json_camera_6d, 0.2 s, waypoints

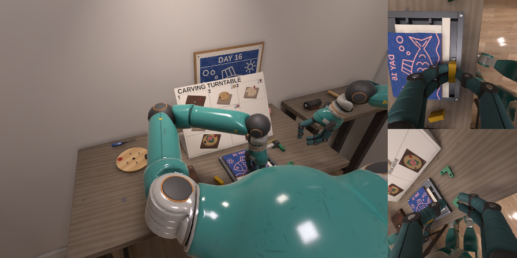R 417 32 807, -29 59 75, 91 40 3, 22, tips 0 -20 145, 12 19 147, -12 19 147. L 229 160 788, 18 72 67, 33 60 -73, 9, tips 0 13 145, 12 -13 146, -12 -13 146. Base. Camera 1471, -4 -80 -59
{"right": {"position": [0.417, 0.032, 0.807], "rotation": [0.287, -0.697, 0.658, 0.914, 0.404, 0.029], "gripper": 0.022, "thumb": [0.000, -0.020, 0.145], "index": [0.012, 0.019, 0.147], "middle": [-0.012, 0.019, 0.147]}, "left": {"position": [0.229, 0.160, 0.788], "rotation": [0.928, -0.350, 0.127, 0.326, 0.597, -0.733], "gripper": 0.009, "thumb": [0.000, 0.013, 0.145], "index": [0.012, -0.013, 0.146], "middle": [-0.012, -0.013, 0.146]}, "base": [0.000, 0.000, 0.000]}

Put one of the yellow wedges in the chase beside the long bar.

{"right": {"position": [0.418, 0.033, 0.807], "rotation": [0.291, -0.695, 0.657, 0.913, 0.406, 0.025], "gripper": 0.021, "thumb": [0.000, -0.020, 0.145], "index": [0.012, 0.019, 0.147], "middle": [-0.012, 0.018, 0.146]}, "left": {"position": [0.229, 0.161, 0.789], "rotation": [0.927, -0.351, 0.130, 0.326, 0.589, -0.740], "gripper": 0.000, "thumb": [0.000, 0.003, 0.141], "index": [0.012, -0.005, 0.143], "middle": [-0.012, -0.004, 0.143]}, "base": [0.000, 0.000, 0.000]}
